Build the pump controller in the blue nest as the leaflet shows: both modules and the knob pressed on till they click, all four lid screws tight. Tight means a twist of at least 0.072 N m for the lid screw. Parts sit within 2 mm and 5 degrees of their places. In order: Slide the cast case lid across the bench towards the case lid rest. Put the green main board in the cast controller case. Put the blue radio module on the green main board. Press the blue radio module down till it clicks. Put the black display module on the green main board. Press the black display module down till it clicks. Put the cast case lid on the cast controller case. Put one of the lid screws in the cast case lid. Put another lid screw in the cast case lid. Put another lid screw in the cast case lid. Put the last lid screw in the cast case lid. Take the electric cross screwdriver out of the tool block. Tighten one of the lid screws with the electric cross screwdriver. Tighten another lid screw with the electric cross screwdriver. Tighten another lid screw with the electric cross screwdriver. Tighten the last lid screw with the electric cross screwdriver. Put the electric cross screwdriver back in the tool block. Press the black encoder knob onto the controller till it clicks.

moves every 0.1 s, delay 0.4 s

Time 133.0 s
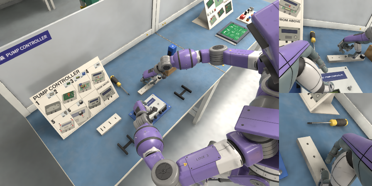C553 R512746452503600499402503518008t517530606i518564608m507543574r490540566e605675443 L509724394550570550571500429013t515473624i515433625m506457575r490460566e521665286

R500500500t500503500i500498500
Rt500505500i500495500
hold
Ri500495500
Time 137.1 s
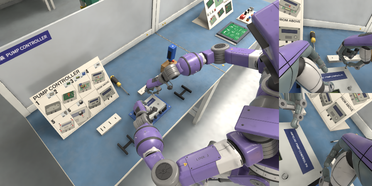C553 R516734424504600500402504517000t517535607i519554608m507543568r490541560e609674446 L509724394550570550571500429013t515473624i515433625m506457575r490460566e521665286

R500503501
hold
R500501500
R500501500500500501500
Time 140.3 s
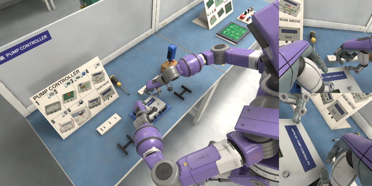C553 R517738424503600500401503517008t517530607i518564608m506543573r490540565e609675446 L509724394550570550571500429013t515473624i515433625m506457575r490460566e521665286

R501487511
R501492522
R502499532
R503503541
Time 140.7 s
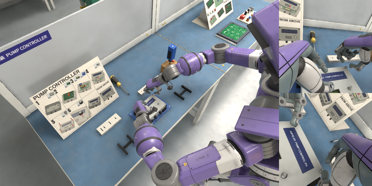C553 R517734425503600500402503517008t517530607i518564608m507543574r490540566e609673447 L509724394550570550571500429013t515473624i515433625m506457575r490460566e521665286

R503504546
R502504546
R502506543500501500500
R502513533
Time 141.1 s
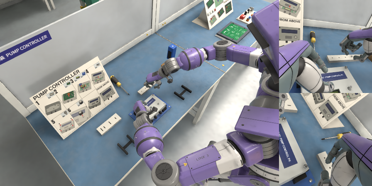C553 R517732438503600500401503517008t517530607i518564608m507543574r490540566e612671450 L509724394550570550571500429013t515473624i515433625m506457575r490460566e521665286

R501519521
R501518509e496504497
R500513503
R500507500
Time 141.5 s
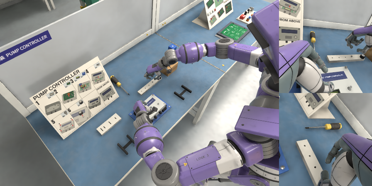C553 R518736456503600499402503518008t517530607i518564608m507543574r490540566e613670451 L509724394550570550571500429013t515473624i515433625m506457575r490460566e521665286

hold
hold
hold
R500505501
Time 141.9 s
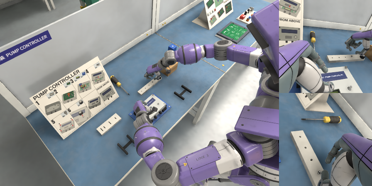C553 R518742458503600499402503518008t517530607i518564608m507543574r490540566e612672450 L509725394550570550571500429013t515473624i515433625m506457575r490460566e521665286

R500510501
R500511501500500499500
R499509501
R500508500
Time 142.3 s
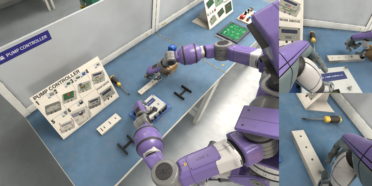C553 R518742458503600499402503518008t517530607i518564608m507543574r490540566e612672449 L509724394550570550571500429013t515473624i515433625m506457575r490460566e521665286

R500506499
hold
R500501500
Rt500503500i500497500
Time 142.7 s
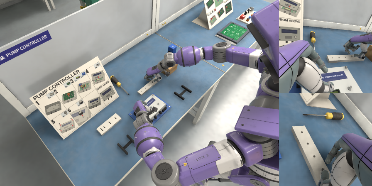C553 R518746458504600499402504518008t517530607i518564608m507543574r490540566e611674448 L509725394550570550571500429013t515473624i515433625m506457575r490460566e521665286

Rt500505500i500495500
Ri500495500
Ri501494500
Ri501494500
Rt500501500i501494500
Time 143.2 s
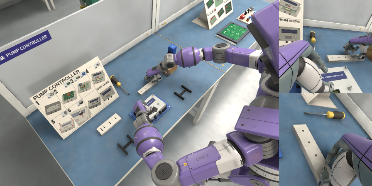C553 R518747458504600499402504518004t517533607i518561608m507543574r490540566e610675447 L509724394550570550571500429013t515473624i515433625m506457575r490460566e521665286

Rt500502499i500495499
Rt500500498i500498498r500500499
Rt501502498i501498498m500500497r500500497
hold
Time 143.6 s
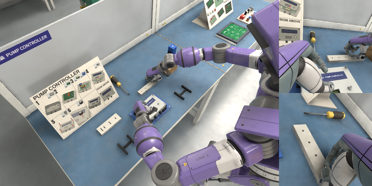C553 R518747458504600499402504518000t517535607i519555609m507543574r490540566e610674447 L509724394550570550571500429013t515473624i515433625m506457575r490460566e521665286

Rt501504499i501497499m500500497r500500497
Ri500497499m500500497r500500497
Rm500500497r500500497
Rm500500497
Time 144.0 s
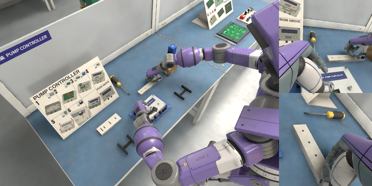C553 R518747458504600499402504518000t517535606i519554608m507543572r490540564e610674447 L509724394550570550571500429013t515473624i515433625m506457575r490460566e521665286

Rr500501498
Rm500501498
hold
hold
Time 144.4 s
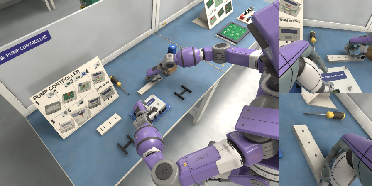C553 R518747458504600499402504518000t517535606i519554608m507543568r490540560e610674447 L509724394550570550571500429013t515473624i515433625m506457575r490460566e521665286

R500498500t500502499i500498499
R500496500m500500501r500500501
R500494500
R500494500
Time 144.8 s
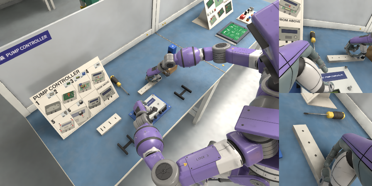C553 R518747458504600499402504518000t517535606i519554608m507544566r490541559e610674447 L509724394550570550571500429013t515473624i515433625m506457575r490460566e521665286

R499490500
R499486500
R500479500
R501472499
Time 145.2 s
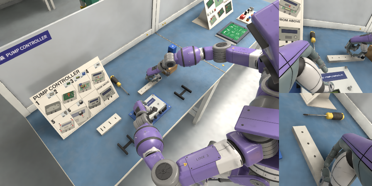C553 R519745458504600499402504518000t517535607i519554608m507544567r490541560e611674448 L509724394550570550571500429013t515473624i515433625m506457575r490460566e521665286

R503473492
R505478482
R508487468e510495507
R512496459e510500504
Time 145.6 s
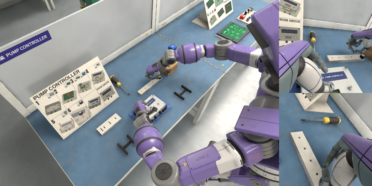C553 R518736458504600500402504518000t517535607i519554608m507544567r490541560e613670451 L509724394550570550571500429013t515473624i515433625m506457575r490460566e521665286

R514500452e508505501
R514500452e505507499
R514501449499499500500t501503499i501497499e502509497
R514501449t501504498
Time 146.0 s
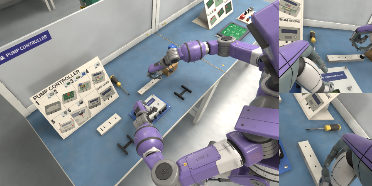C553 R522730445504600500402504518000t517535607i519554608m507544567r490541560e617668454 L509725394550570550571500429013t515473624i515433625m506457575r490460566e521665286

R513501451500499500500i501496498r500500499
R512501457t500504498m500500499
R510503465
R507507475
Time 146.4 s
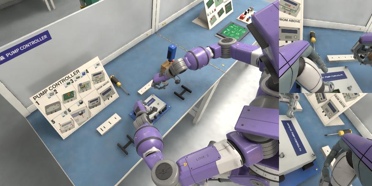C553 R528730424503600499402503517000t518535607i519554609m507544567r490541560e619672453 L509724394550570550571500429013t515473624i515433625m506457575r490460566e521665286

R504510486t500503498i500497498
R501511494t500503499m500500501
R500507499r500500501
hold
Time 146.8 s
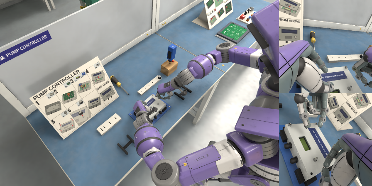C553 R533732409503600500401503517000t517535607i519554609m507544566r490541559e617677449 L509724394550570550571500429013t515473624i515433625m506457575r490460566e521665286

Rt501503498
hold
R500501500
R500502500
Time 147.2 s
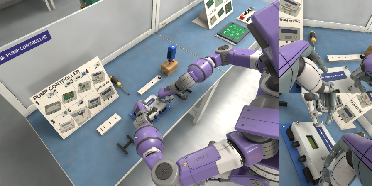C553 R533734407503600500401503517000t517535607i519554608m507544567r490541560e617679448 L509724394550570550571500429013t515473624i515433625m506457575r490460566e521665286

R501503500
R501503500
R500503500
hold
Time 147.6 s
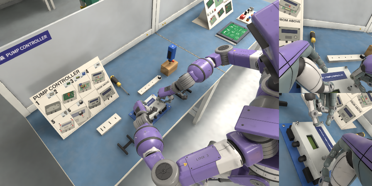C553 R533735407503600499401503517000t518535606i519554608m507544567r490541560e617679448 L509724394550570550571500429013t515473624i515433625m506457575r490460566e521665286

hold
hold
R500501501
hold
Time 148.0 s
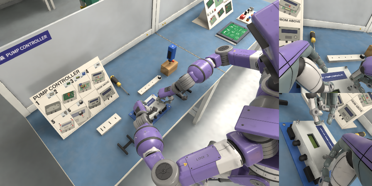C553 R533736407503600499401503517000t518535606i519554608m507544567r490541560e617680448 L509724394550570550571500429013t515473624i515433625m506457575r490460566e521665286

R500502500e499497501
R500502500
R500501500
R500502500
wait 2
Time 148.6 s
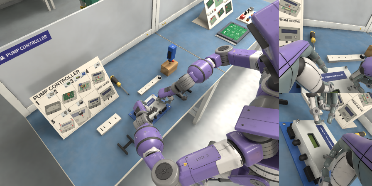C553 R533737407503600500401503517000t518535606i519554608m507544567r490541560e617679448 L509724394550570550571500429013t515473624i515433625m506457575r490460566e521665286

hold
R500501500
R500502499t500503499i500498499
Rt500501500i500499500
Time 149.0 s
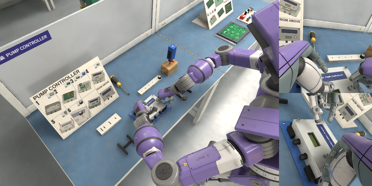C553 R533737407503600500401503517000t518535606i519553608m507544567r490541560e617679448 L509724394550570550571500429013t515473624i515433625m506457575r490460566e521665286

Rt500499500i500501500
Rt500498500
Ri500503500
Rt500494501i499509500m500500502r500499502
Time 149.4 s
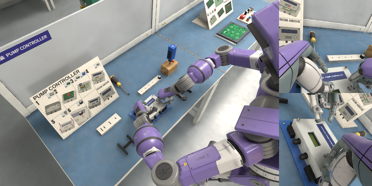C553 R533738407503600500401503517000t517535607i519554608m507544567r490541560e617679448 L509724394550570550571500429013t515473624i515433625m506457575r490460566e521665286

Ri498511499m500499504r500499504
Rt500498500i498510500m500499505r500499504
Ri499508500r500500503
Rm499500503r500500502
hold
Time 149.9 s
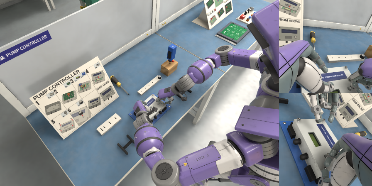C553 R533738407503600500401503517006t517531607i519558607m507544568r490541561e617679448 L509724394550570550571500429013t515473624i515433625m506457575r490460566e521665286

Ri500500501
R500499500i500499501
R500494500i500498501
R500489500i500498500
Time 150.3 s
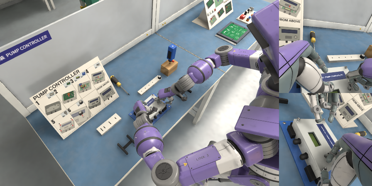C553 R533738407503600499401503517010t517530607i517567607m506543574r490540565e617679448 L509724394550570550571500429013t515473624i515433625m506457575r490460566e521665286

R500484500i500497500
R500479501
R500473502499500501500
R503471504497502501500
R509473512492506504500
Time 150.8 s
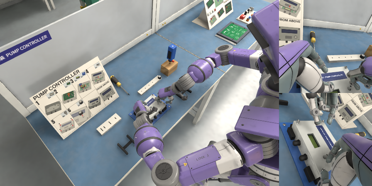C553 R533734407503600499401503517010t517530607i517566608m506543574r490540566e617678449 L509724394550570550571500429013t515473624i515433625m506457575r490460566e521665286

R516481522486509507500e538493518
R520486528481512510500e552494519
R521489529479513511500
R523490531478514511500
